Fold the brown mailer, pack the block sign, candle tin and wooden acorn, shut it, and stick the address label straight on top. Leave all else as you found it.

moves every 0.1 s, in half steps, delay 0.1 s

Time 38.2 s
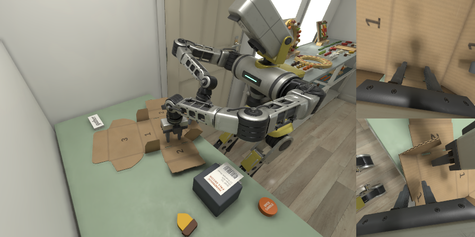C537 R520629415471592472412463469023e508560495 L499639397496599510595501532045e557574347

R487504495486496492500
R500508500498498493500
R502508501501500496500
R502508501 L502512501501500498514
L490482497497500498500
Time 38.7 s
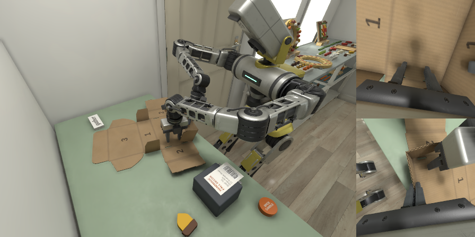C537 R519629414476590464412465469003e508562500 L499639397496599510595501532045e557574347

R500508500501500496500 L475452490494500498530
R497508500504500485500 L446448481494500498500
R493506499510500475500 L428472472494500498509
R491506498509500472500e501496496 L429492470494500498500
R493508499508502476500e499500494 L438498472496500499500
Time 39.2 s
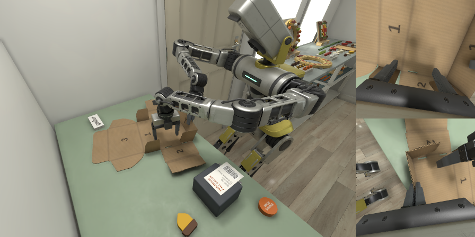C537 R518629414486594468408476468003e508562500 L487630392499600505595500533090e551572359

R494508498507502478500 L446502468496500499500
R494508498508500476500 L467506451493500499500
R494508498508500476500 L487508442
R497508500506500482500 L496504456497500500500
L498502480
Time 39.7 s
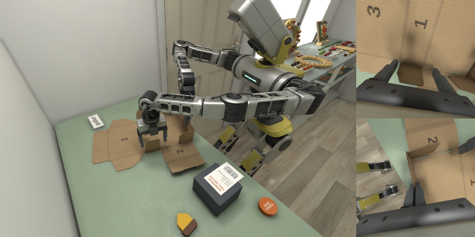C537 R516628413504596474406495467003e508564498 L478631380500600501595500533090e549574367

hold
hold
hold
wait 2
L509500505498498499500
L519498508e510486467
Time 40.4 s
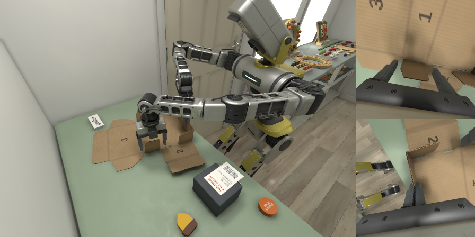C537 R515628413505596474406496467003e507564498 L478631379500600500595500533090e549574366

L522490507500498500500
L522482507
L527478511
L533474513
R498510499501504498500 L539476515
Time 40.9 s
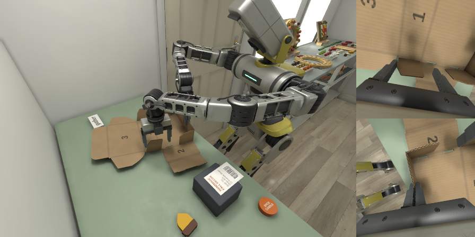C537 R516628414507596474406498466003e507563498 L484626381499600500594502534092e553568356

L544480519501500496496
L548486520e517484472
L550494521502502494492e518484474
L547502521
L542510520502500494489
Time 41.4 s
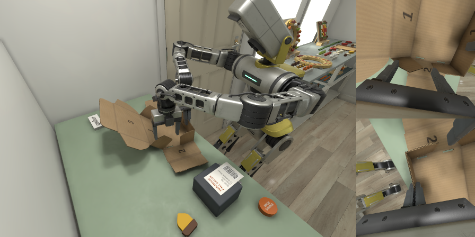C537 R516628414507596475406498466003e507564498 L495620385497600499594503534084e558563347

L538520517
L532526515502500494481
L523530513
R497508498501504498521 L515524509
hold
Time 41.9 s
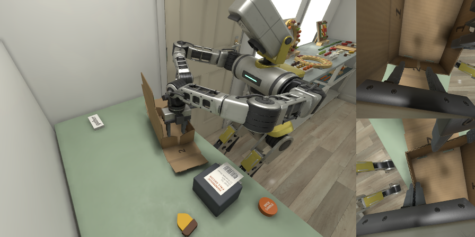C537 R516628414507596475406498466003e507564498 L503622389498600499594502534054e560564344

hold
L503518502
R500494500
R498468506
R493440515500502500500
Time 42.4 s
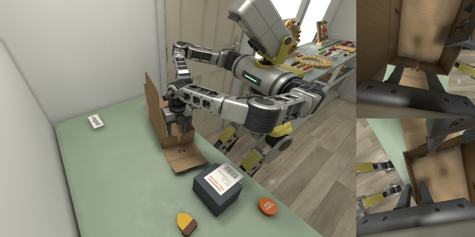C537 R516628414507597475405499468024e508563499 L503622389499600499594501534054e560564344

R486434527501512498500
R479442537504524495500e515470537
R472460549505532494500e516480548
R463480560505536494500e518490555
R460492565503536492500
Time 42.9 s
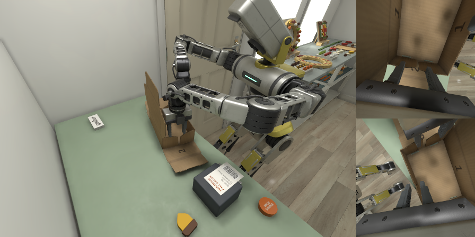C537 R510613424505597476401502487024e512557511 L503622389499600499594501534054e560564344

R460498565505536491495
R458502566506536492500
R458502566505536494492
R460500565505536494500
R461500566505536494496e524502541
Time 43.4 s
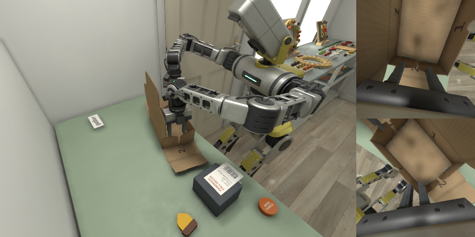C537 R499613442504597478403509522015e517560525 L503622389499600499594501534054e560564344

R460500565505536494500
R458500566505536494497
R458500566506538492500
R460500565506538492500
R460502565505536494500
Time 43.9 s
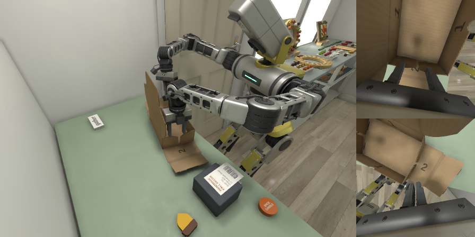C537 R489612459503598481415513552005e522561533 L503622389499600499594501534054e560564344

R460506565505536494494
R458518561505536494500e510504513
R455530554505536494500
R456542547505536494500
R458552538505536494500
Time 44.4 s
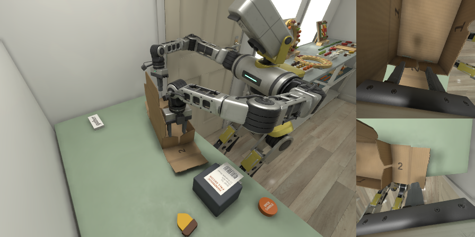C537 R477617478504599484442515580000e525564537 L503622389499600499594501534054e560564344

R460554532505534494500
R465550529506532495500
R476532517504520498500
R489514507501508498500
hold
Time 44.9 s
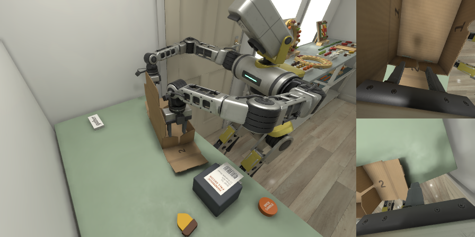C537 R468629485504599487466514593000e523567535 L503622389499600499594501534054e560564344

hold
hold
R499538492491498498500
R497568485482496494500
R501548483485496493500
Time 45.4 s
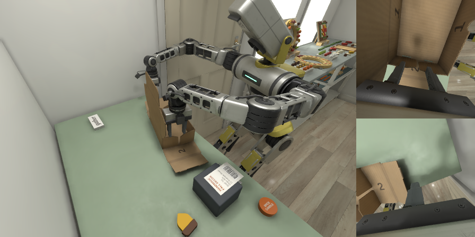C537 R468636483508598481466521592000e522570535 L503622389499600499594501534054e560564344

R504504478488498499500e502500501
R506470477490502510500e515488517
R506452477490506520500e528488532
R504440478489508527500e536492538
R502434478488510531530e537494537
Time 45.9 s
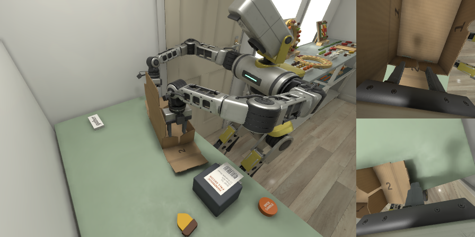C537 R470628477495595471465526590000e527569540 L503622389499600499594501534054e559564344

R501440470488510529500e532498530
R504448455488508529540e521496519
R512460433485508526540e508494506
R518468415482508524500
R524482407481504511500
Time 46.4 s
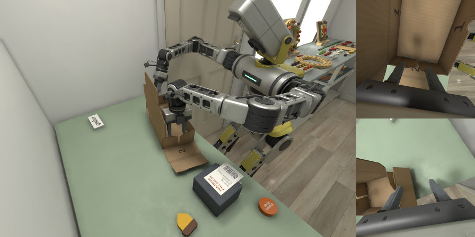C537 R473615463467586460466529589069e532568544 L503622389499600499594501534054e559564344

R530496409481502498500
R528512418479500491500
R525524428477500490500
R519528446485500493500e482502481
R514526463494500498483
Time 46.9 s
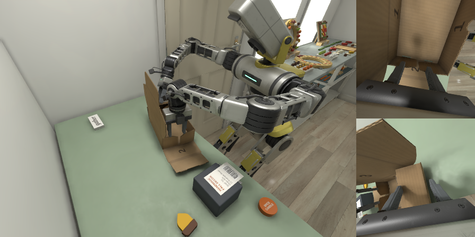C537 R480618442470578445468546583070e525568537 L503622389499600499594501534054e560564344

R510526475510500503500
R506528482524500508500
R504530488531500512500
R501532496536500513500
R499534502537500514500
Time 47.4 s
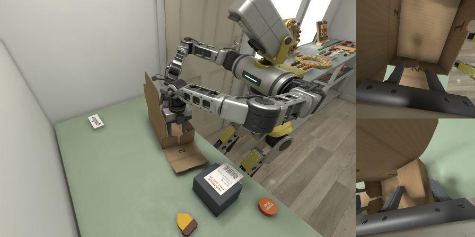C537 R482625437463585463465525591053e518565527 L503622389499600499594501534054e559564344

R498536503536500513497e472486445
R497536508528500509500e480488457
R493534512519500508485
R492532517510500503500
R495528513503498500486
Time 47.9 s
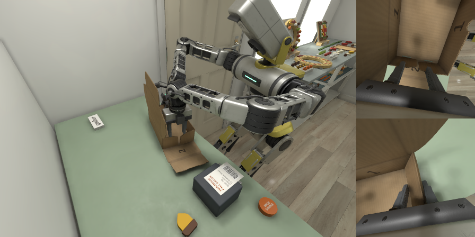C537 R481634440456588482464501593036e513564518 L503622389499600499594501534054e560564344

R493520515
R495516513501500498490
R493514512501502498477
R497516508
R498530503
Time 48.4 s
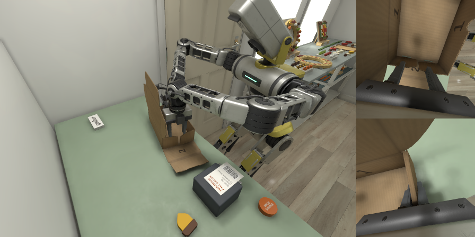C537 R480636442456588483464500593009e514565519 L503622389499600499594501534054e559564344

R499544502
R499548502
R499546502501500496497
hold
R499542502
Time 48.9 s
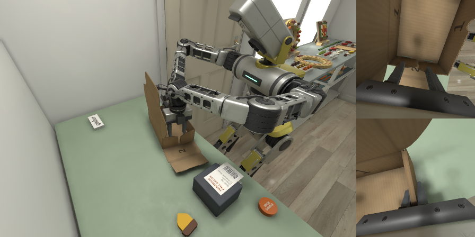C537 R480637442456588483464500593009e513566519 L503622389499600500594501534054e559564345

R499538502498500499507
hold
hold
R497534500498502503510
R497534500498502503505
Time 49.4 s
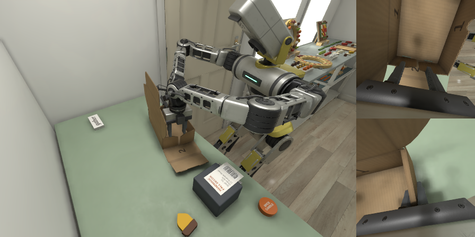C537 R480638442457589483464500593019e513566519 L503622389499600499594501534054e559564344

L502518501
hold
R496532502 L502514501501498498500
R496520502 L502498497502484497500
R494508501 L505476494505470496500
